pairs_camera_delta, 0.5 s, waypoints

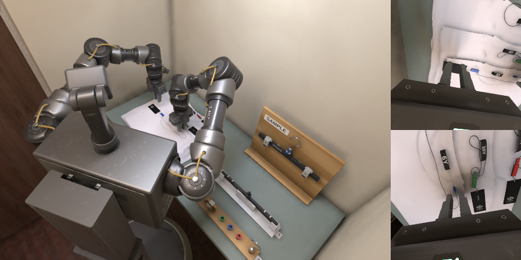R -71 -10 1251, -3 64 77, 75 -49 44, 16. L -203 -170 1340, -3 64 77, 65 59 -47, 19. Base. Camera 1005, 3 -64 -77

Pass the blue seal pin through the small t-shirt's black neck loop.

R: position x=+0 y=+7 z=+10 rotation rx=-0.1 ry=+0.3 rz=+0.4 grip=-4 | L: position x=+0 y=+0 z=+0 | base forward=+0 left=+0 turn_left=+0.0
